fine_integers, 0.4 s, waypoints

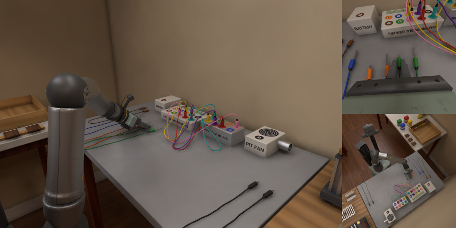R 561 150 16, 76 -26 -59, -33 -94 -1, 12. Base. Camera -184 -533 469, 76 54 -37, 57 -82 -3
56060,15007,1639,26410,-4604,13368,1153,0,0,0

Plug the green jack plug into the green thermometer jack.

54973,15059,4565,29544,-7911,11034,0,5,10,4
